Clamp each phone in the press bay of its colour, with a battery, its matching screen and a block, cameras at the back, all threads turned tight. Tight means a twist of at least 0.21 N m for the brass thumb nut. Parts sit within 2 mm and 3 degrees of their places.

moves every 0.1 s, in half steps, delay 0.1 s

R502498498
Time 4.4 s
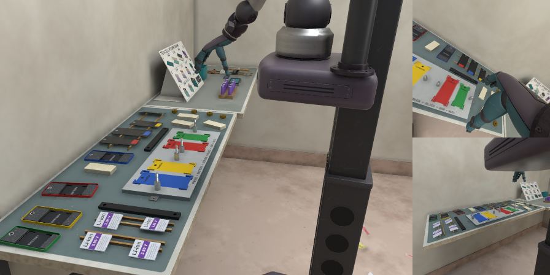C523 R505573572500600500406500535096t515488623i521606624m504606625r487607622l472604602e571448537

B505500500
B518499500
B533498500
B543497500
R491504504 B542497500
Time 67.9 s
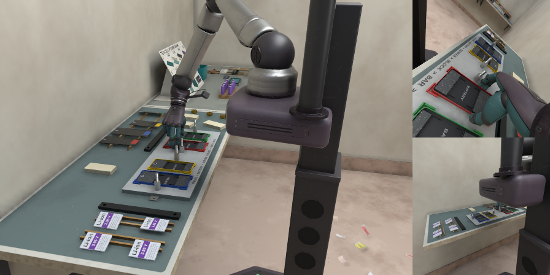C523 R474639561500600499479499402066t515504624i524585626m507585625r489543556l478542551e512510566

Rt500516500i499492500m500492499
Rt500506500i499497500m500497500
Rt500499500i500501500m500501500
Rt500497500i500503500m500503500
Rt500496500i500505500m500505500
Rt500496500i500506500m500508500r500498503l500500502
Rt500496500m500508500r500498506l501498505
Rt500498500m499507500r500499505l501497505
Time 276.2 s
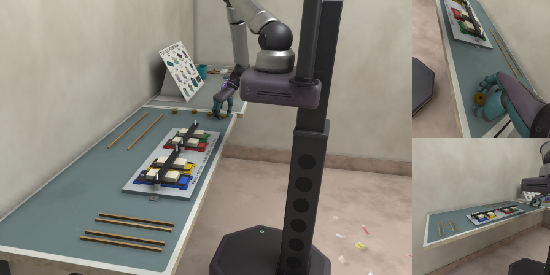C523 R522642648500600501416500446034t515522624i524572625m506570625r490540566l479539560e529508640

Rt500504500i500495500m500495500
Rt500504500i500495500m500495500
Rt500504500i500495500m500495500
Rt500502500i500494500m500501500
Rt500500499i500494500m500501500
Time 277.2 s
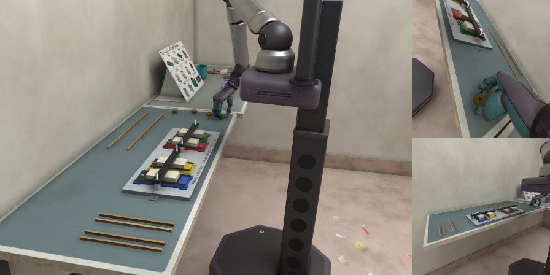C523 R521642648499600500416500446023t515526624i524564626m506564625r490540565l479539559e529508640

Ri499494498m500495498r500500497l501501497
Rt501510498r500500497
Rr500500497l500500498
Rr500500497l500500498
hold
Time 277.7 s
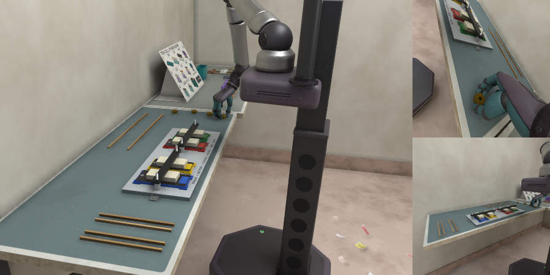C523 R521642648499600500416500446022t515526624i524563625m506564625r490540561l479539555e529508640

Rr500501497l500501498
R502490500
R502466500
R497436486t500508498r500501498l500501499
R491406465t500507499i499496499m500496499r500501499
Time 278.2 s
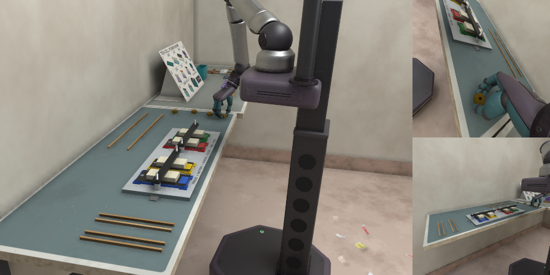C523 R521639648500600500416500446023t515526624i524563625m506564625r490541557l479541552e529505638

R480398433r499501500
R467406397t500509498i499495498r499501500
R457430366t501510497m499495498e490412420
R449452349t501511498r500501499e490428429
R447472339l500501499e488446439
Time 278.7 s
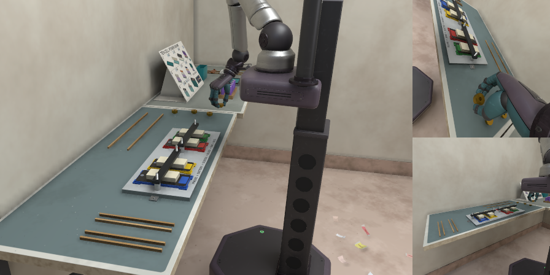C523 R515623629500600501416500447022t515526624i524563625m506563625r490543557l478541552e527487624

R447484337m500495498e483462448
R448492335
R448496335
R448496335
R448498335
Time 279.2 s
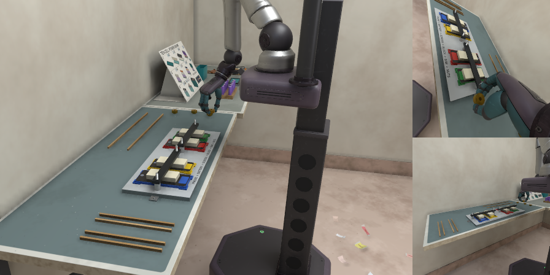C523 R503621597500600501416500446022t515526625i524563625m506563625r490543556l478542551e522482614

R450498335
R450500335
R451500337
R449500339t500509498i500496500m500496499
R449498339t500510497i500495499m500495498
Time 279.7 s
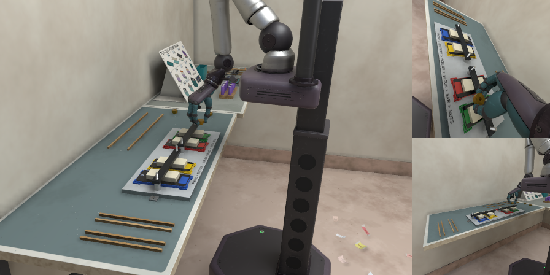C523 R494621568500600501416500446022t515526625i524563625m506563625r490543556l478542551e508483602

R449498337498500500500
R449498337
R449498337t500509498i499496499m500496498
R449498337t500510498m500495498
R448498335t501511498
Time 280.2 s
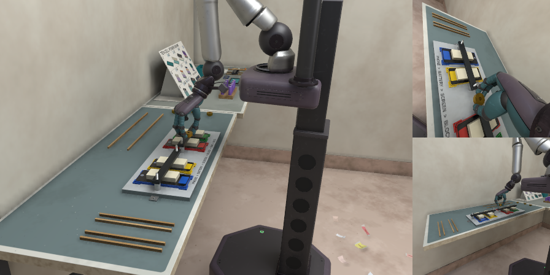C523 R482621533500600500416500446022t515526624i524563625m506564625r490543556l478542551e496483568

R448498335i499495499
R448498335
R449498337
R449500337
R450502345
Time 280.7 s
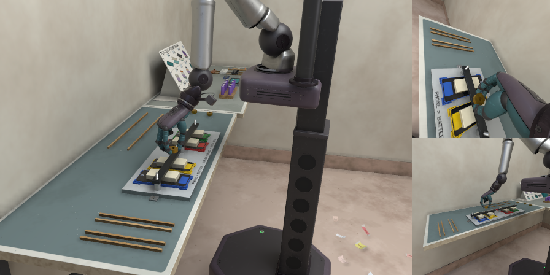C523 R471621501500600500416500446022t515526624i524563626m506564625r490543556l478542551e499485543

R457506360
R466508391
R479514429
R488512462
Rt501509498i499496499m500496499
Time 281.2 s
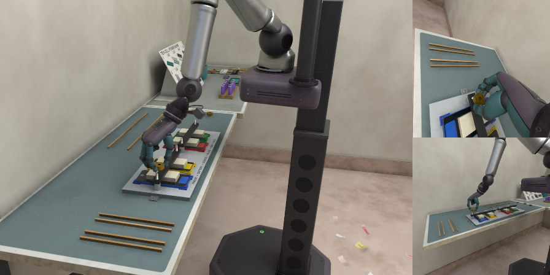C523 R464624480500600500416500446022t515526624i524563626m506564625r490543556l478542551e503490527

Rt500507498
Rr500500501l501499501
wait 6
R503498504
hold
hold
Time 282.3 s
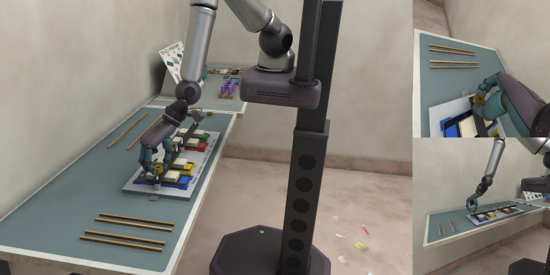C523 R464624480500600500416500446023t515526624i524563626m506564625r490543557l478541552e503491526

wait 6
R500498502
R496500501
R494500501
Rt501508499
R498500502
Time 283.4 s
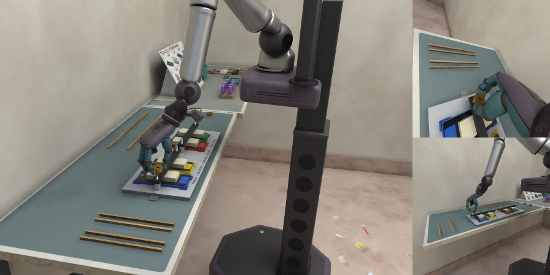C523 R463624480500600500416500446023t515526624i524563626m506564625r490543557l478541552e502491526

R500500502
R502502502
R502504502
R502504502
R502504502
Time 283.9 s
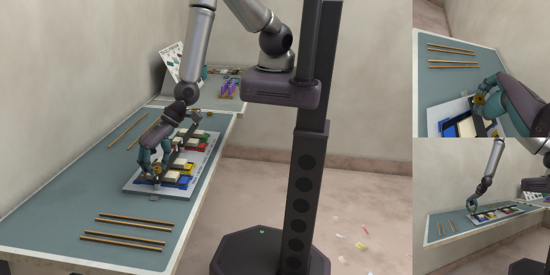C523 R463625480500600500416500446023t515526625i524563626m506564625r490543557l478541552e502491526

R502506502
R502508502
R502512502
R502512500
R502512500
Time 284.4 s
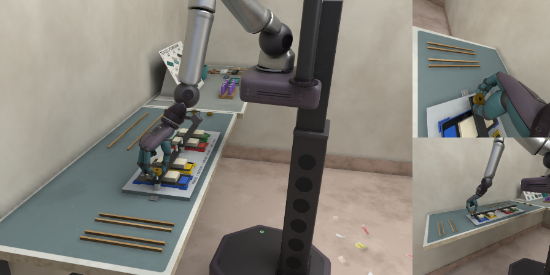C523 R463627480500600500416500446023t515526625i524563626m506564625r490543557l478541552e501493526

R502510500
R502506502500500500500
hold
hold
R502500479t501505499i500498499m500498499
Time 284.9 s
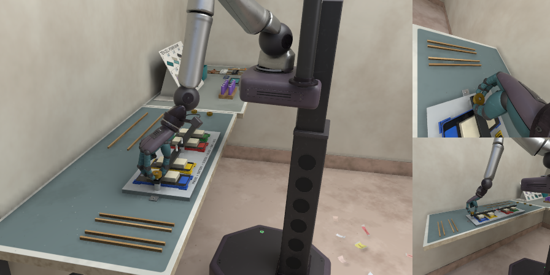C523 R463629480500600500416500446023t515526625i524563626m506564625r490543557l478541552e500495526

R496500460t500501500i500499500m500499500
R478500449t500498500i500502500m500502500
R454498454t501498499i500506500m500505500
R440498477t501497499i500511500m500510500r500499501l500499501
R440498506t499499499i500510500m500509500r500498503l501498503
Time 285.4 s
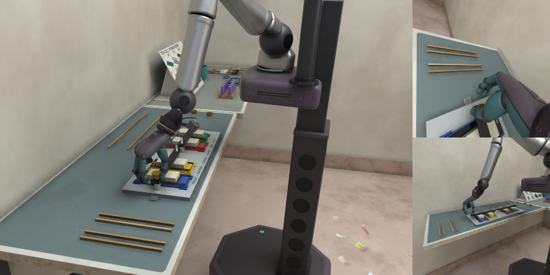C523 R459629472500600500416501446038t519516625i524568625m506568625r490542557l478541552e502497520

R458498535t496501499r500499503l500498506
R483498557t492503499r500499506
R514498560t489500500r500499505
R543502550t487492501r500499504l501500502
R559504521t487485502r500500502
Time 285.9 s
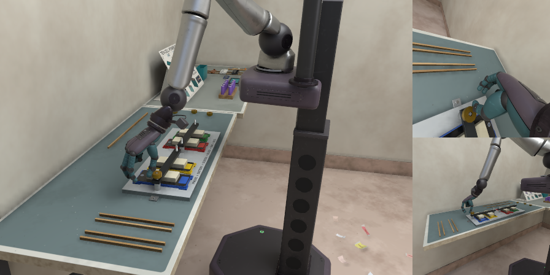C523 R454628478499600500415499447028t518531622i524574625m506574625r490540564l478539558e499496524

R561506488t493482502
R537502460t498487501r500500501l500500501
R506500450t503496501
R473500457t506504501
R454498473t507508500
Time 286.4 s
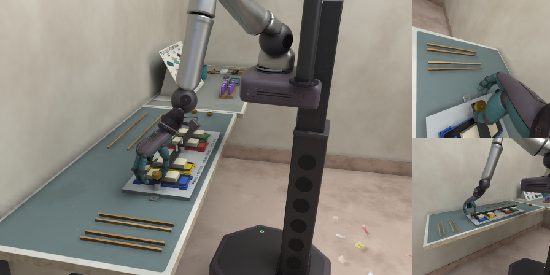C523 R461629475500600500416500446049t509510624i524574625m506574625r490540566l479539560e501496522

R447496499t506513500
R450498526t501515499
R473498550t496513499
R504500562t492507499
R537502550t490499500
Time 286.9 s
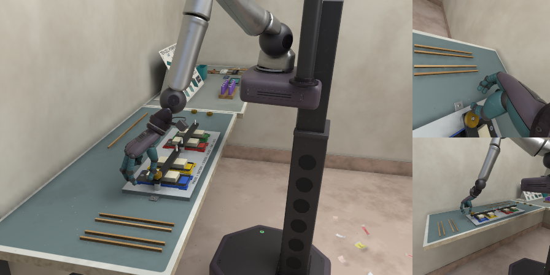C523 R453629477500600500416500446029t520531623i524574625m506574625r490540566l479539560e499497524

R557502529t492493501
R560502496t496488502
R549500470t500486502
R521500451t505488502
R489498445t509494501
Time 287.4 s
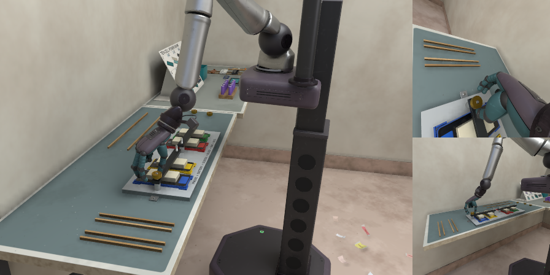C523 R462629477500600500416500446044t507515624i524574625m506574625r490540566l479539560e500496523

R460498463t510500501
R444498485t508506500
R448498517t503510500
R466498542t498512499
R495498558t494510499
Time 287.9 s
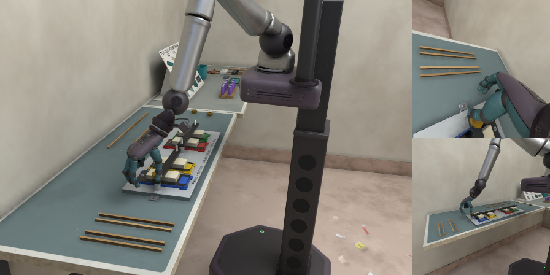C523 R454629473500600500416500446040t526519624i524574625m506574625r490540566l479539560e500498521

R524500558t489504500
R549502541t490495501
R562504514t489487502e501494506
R556504483t494481503e514500481
R538504456t499479503e521506461
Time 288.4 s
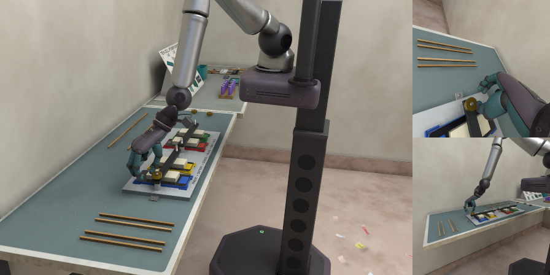C523 R459629480500600500416500447033t506526622i524574625m506574625r490540566l479539560e498496527

R503502446t506485502
R470500453t509494501
R451498477t509501501
R446498505t507508501
R460498533t502513501
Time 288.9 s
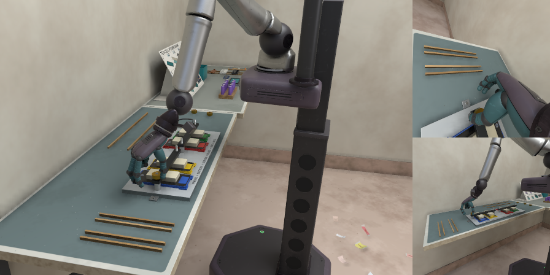C523 R457629472501600500416501446055t521504625i524574625m506574625r490540566l479539560e501498521

R480498553t496516500
R508498558t494516500
R531498551t488515499
R541500530t484510500
R542500506t480503500
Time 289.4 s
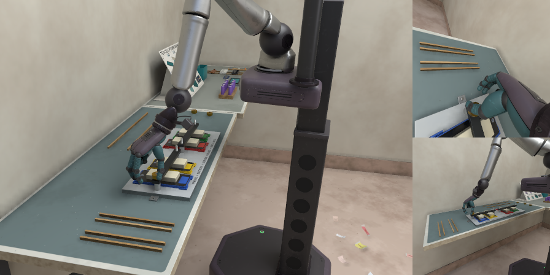C523 R459629478500600500415500447034t534525623i524574625m506574625r490540566l479539560e498496526

R522500479t478499500
R498500460t481500499
R471498459t481501498
R451498471t485504498
R440496498t489509498
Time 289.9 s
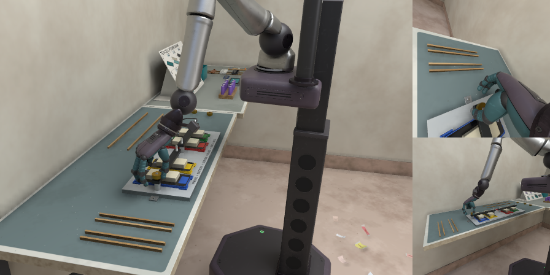C523 R461630473501600500416501446046t512513624i524574625m506574625r490540566l479539560e501497522

R442498526t490513498
R462498555t489514498
R489500567t484512497
R530502557
R553498528t504495501
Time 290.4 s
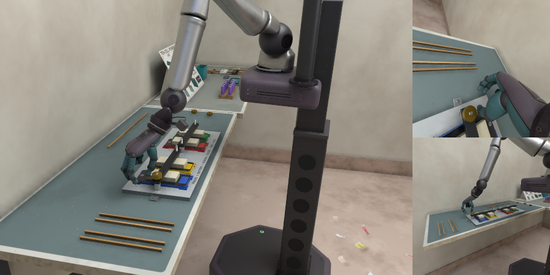C523 R454630478500600500415500447032t504527622i524574625m506574625r490540566l479539560e498498525

R556498495t510493502
R543498471t510493502
R517498452t508496501
R487498446t509499501
R461496459
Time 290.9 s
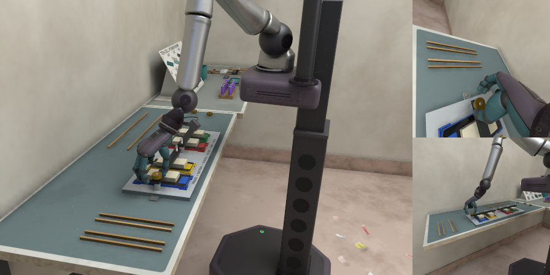C523 R461630475500600500416500446046t514513625i524574625m506574625r490540566l479539560e500497523

R445496482t505506500
R448496515t501508500
R463496538t498509499
R491498555t494507499e470496551
R520500557t492501500e474492552
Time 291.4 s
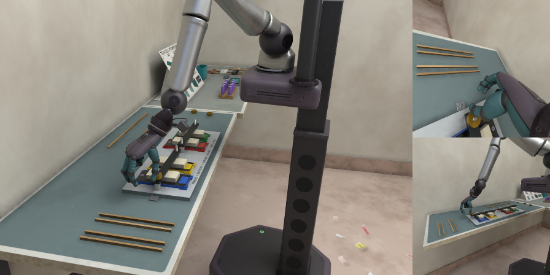C523 R454629475500600500416500446032t524528623i524574625m506574625r490540566l479539560e498498525

R547502539t490494501e486492533
R562502514t491487502
R557504480t495482503
R544504456t500478504
R533506442t504474504
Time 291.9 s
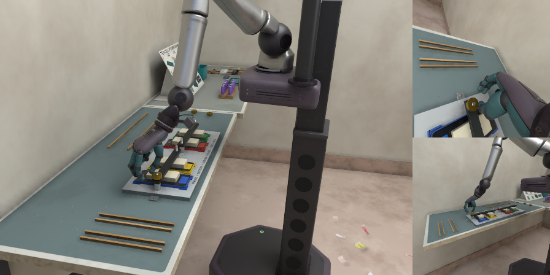C523 R459629478498600500415499447024t501535620i524574625m506574625r490540566l479539560e498496527

R522506436t510472505
R492506442t518473505
R461508461t526476505
R446508505t534482506
R449506549t539492506
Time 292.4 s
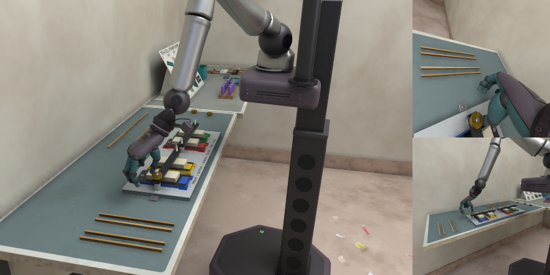C523 R454629471499600501417500445055t491504620i524574625m506574625r490540566l479539560e501498520

R492506579t537504504
R539508582t533509501
R579504545t522508499
R596502503t513500499
R586504481t511489500
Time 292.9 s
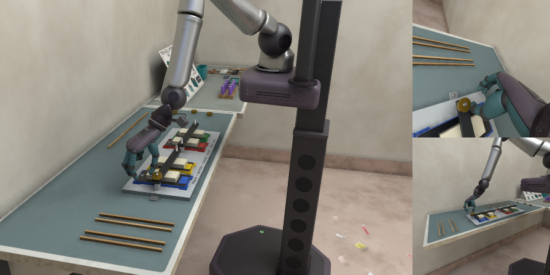C523 R455629483499600500416499446026t521533622i524574625m506574625r490540566l479539560e495496531

Rt511480502
R549504482t515473504
R542506485t518468504
Rt520465504
Rt511482501
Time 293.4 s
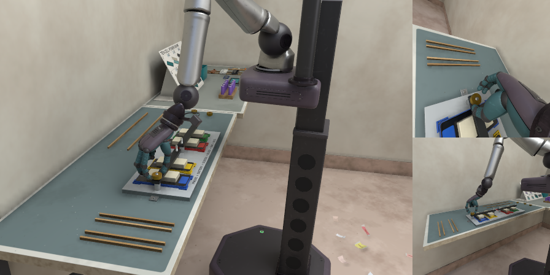C523 R465629479500600500416500445050t528509624i524574625m506574625r490540566l479539560e497496528

Rt491506501
Rt488513500
R499496504t488512500
R497496505
R495496505t497503500
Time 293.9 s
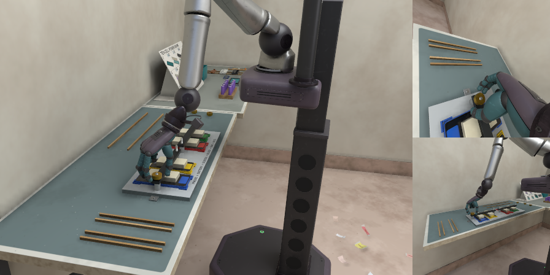C523 R463630480500600500416500446042t516518625i524574625m506574625r490540566l479539560e497496529

hold
hold
hold
hold
Rt500505500i500495500m500495500
hold
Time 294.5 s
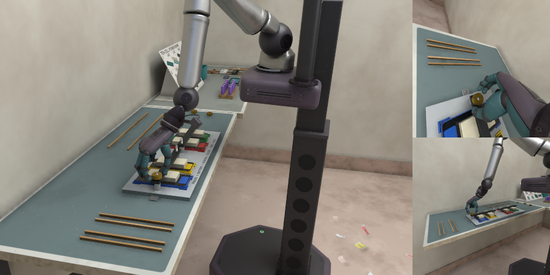C523 R463629480500600500416500446038t515520625i524573625m506573625r490540566l479539560e496496529

Rt500505500i500495500m500495500
Rt500505500i500495500m500495500
Rt500505500i500495500m500495500
Rt500500499i500494500m500495500
Rt500499499i500494500m500495500
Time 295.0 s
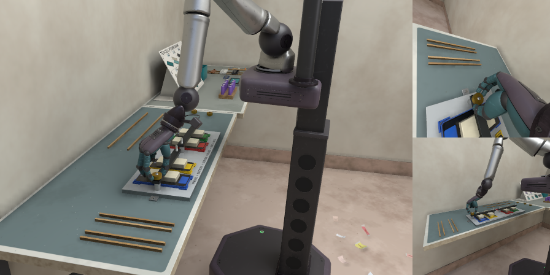C523 R463629480500600500416500446025t515524625i524564626m506564625r490540566l479539560e496496529

Ri500499500m500495500
Rm500495500
Rt500503500i499497499m500499500
Rt501516497i498489497m500494497r500500498l500500498
Rt502526492i498485495m499489494r500500497l501500497
R502500502500504500500r500500497
R502498502500520500500t503525492i498485495m499488494r500500497l501501497e514500477
R502498502500536500500m500488495r500500497
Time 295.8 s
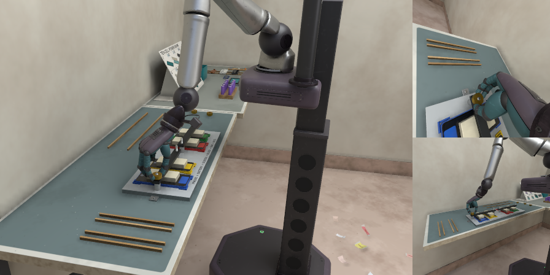C523 R463629480500600500415500447020t514527624i525562625m506560625r490540563l479539557e497496529

R502498502500546500500r500500497l501501498
R502498502500552500500t505524492r500500497l500500498
R502498502500554500500t506526491m499487494l500500498
R502498502500554500500t506529490i496484495m499486494r500501497l500500498
R502498500500554500500t507532488i496483494m498485493l500501498
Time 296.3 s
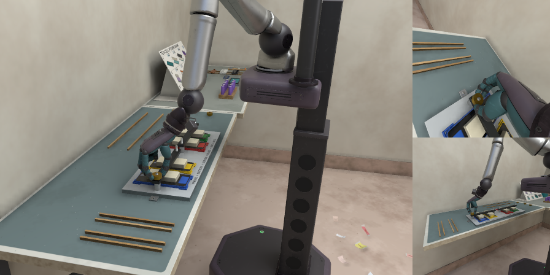C523 R462629481500600500403500476020t513526624i525561625m507560625r490540559l479540553e504495518

R502498500500554500500t507535486i496481493m498484492
R502500500502554500500r499501499l500501499
R502498500502554500500t508535486l500501499
R502498500502556500500t510535486r500501499
R500498500500552500500
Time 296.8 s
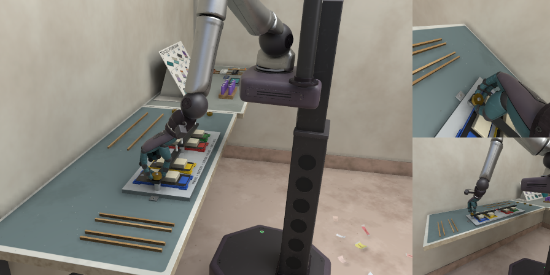C523 R463629481500600500401500511017t510527624i526560626m504558624r490542556l478542551e507498513

R500498500500542500500
R500498500500532500500t514534486i495482492m501486493r499501500
R500498500500524500500
R500498498500522500500
R500498498500520500500
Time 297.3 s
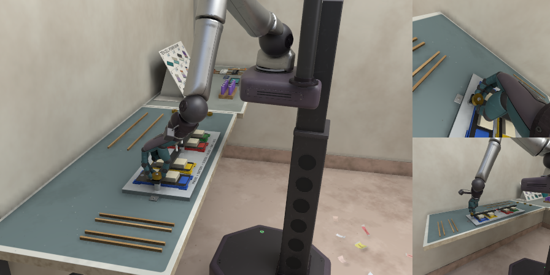C523 R463629481500600500406500535017t509527624i526560625m506559625r490543556l478542551e506500512

R500498498500520500500t516534486i494481492
R498498498498520500500
R498498498498520500500t517535486
R498498498498518500500
R502498502500496500500t518535485i494480491
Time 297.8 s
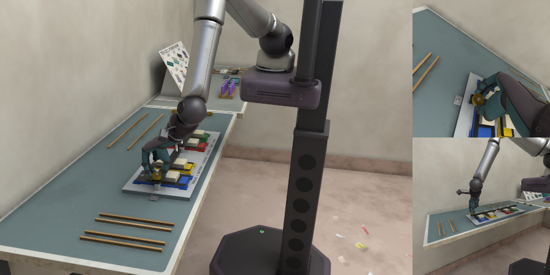C523 R463629481501600500412500547017t509527624i526560625m506559625r489543556l478542551e505502512

hold
Rt519535485
R500498500
hold
Rt512522493i495487495m499491496
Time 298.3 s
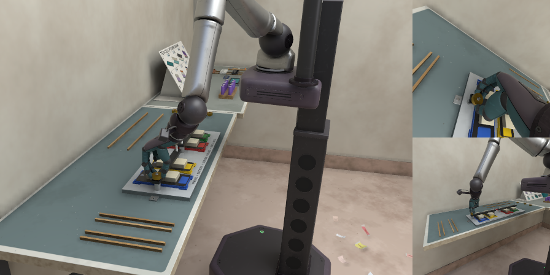C523 R463629481501600501410500544018t511527624i527560626m506558625r489543556l478542551e506501512

Rt502504499i499498499m500498499
Rt500498500i500502500m500502500
Rt500497500i500504500m501504500
Rt502494500i501509500m500509500r500499501l500499501
Rt504492500i498512499m500514500r500499504
Rt504495500i497508499l501498505
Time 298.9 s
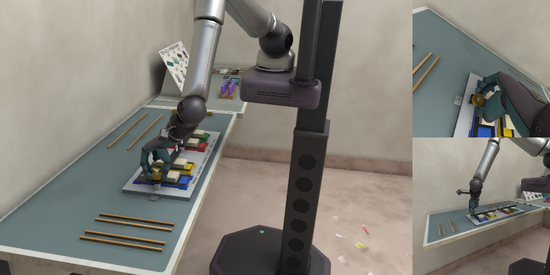C523 R463629481501600500410500544031t511521624i527568625m506566625r490542557l478541551e506501512

Rt503501500i497503500m500504500r500499507l501499504
R502500500500488500500
R501500494498456502500r500499505l501499503
R500502490498422502500r500500502
R502500491498400502500i500499500l500499502
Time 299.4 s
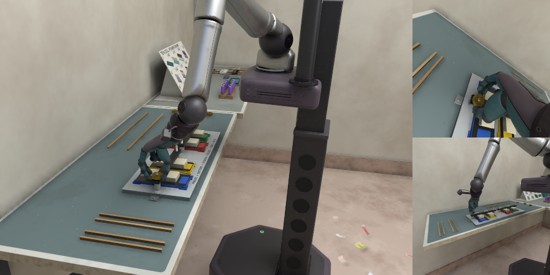C523 R462630480500600500404500528037t515520624i524573625m506573625r490540565l479539557e506499513

R506500499500402500500l500500502
R509500502500430500500
Rt500501500
R507500503500484500500
hold
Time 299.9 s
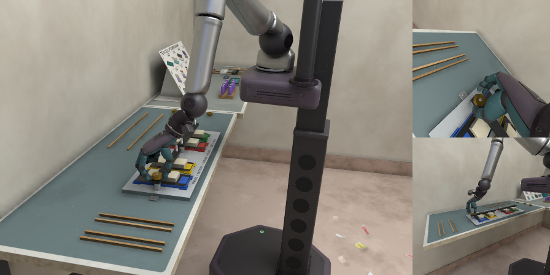C523 R463630479499600500401499484037t515521624i524572625m506573625r490541566l479539559e506496516

R502498502
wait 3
R504498499
R507500496
hold
R507500496
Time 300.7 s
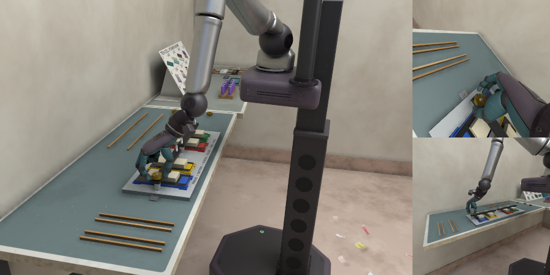C523 R463630479499600500401499483036t515521624i524572625m506573625r490541566l479539559e507496515

hold
hold
hold
Rt500503500i500496500m500496500
Ri500495500
Rt500503500i500495500m500496500
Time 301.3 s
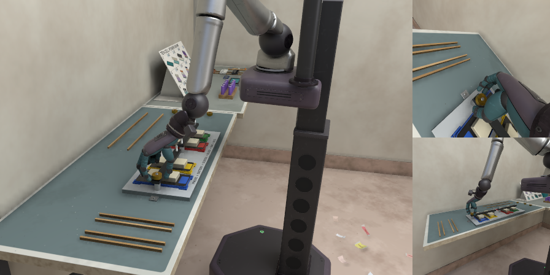C523 R464630479499600500401499483033t515522624i524570625m506570625r490541566l479539559e507496515

Rt500503500i500495500m500496500
Ri500495500
Rt500503500i500495500m500501500
Rt500503500i500495500
Rt500503500i499495500
